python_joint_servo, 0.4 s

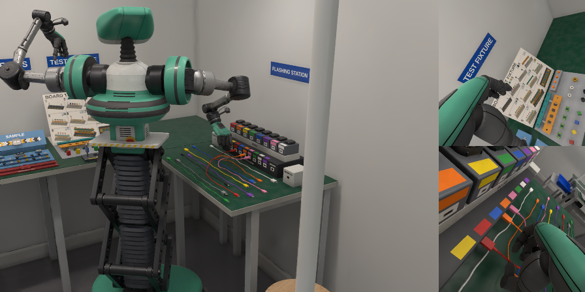R joints 77 51 -104 88 -103 100 -3, 397 -347 55, 1 -1 -100, -71 -70 -1, 9, tips 18 30 107, 18 64 108, 6 43 74, -10 40 66, -21 39 59. L joints -5 87 53 103 90 -99 11, 371 467 510, 0 0 -100, -100 0 0, 96, tips 15 12 123, 21 -106 124, 4 -106 125, -13 -107 122, -28 -104 102. Torso joints 342. Base. Camera -1636 -569 763, 94 12 -32, 12 -99 0
right.servo_j([1.335, 0.886, -1.820, 1.531, -1.796, 1.744, -0.055])
right.gripper.move(0.009)
right.move_thumb(0.018, 0.030, 0.107)
right.move_index(0.018, 0.064, 0.108)
right.move_middle(0.006, 0.043, 0.074)
right.move_ring(-0.010, 0.040, 0.066)
right.move_little(-0.021, 0.039, 0.059)
left.servo_j([-0.087, 1.510, 0.928, 1.806, 1.566, -1.733, 0.190])
left.gripper.move(0.096)
left.move_thumb(0.015, 0.012, 0.123)
left.move_index(0.021, -0.106, 0.124)
left.move_middle(0.004, -0.106, 0.125)
left.move_ring(-0.013, -0.107, 0.122)
left.move_little(-0.028, -0.104, 0.102)
torso.move(0.342)
base.move(0.000, 0.000, 0.000)

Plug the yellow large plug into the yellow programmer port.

right.servo_j([1.389, 0.777, -1.887, 1.622, -1.890, 1.751, -0.157])
right.move_thumb(0.018, 0.029, 0.106)
right.move_index(0.017, 0.064, 0.107)
right.move_middle(0.006, 0.043, 0.075)
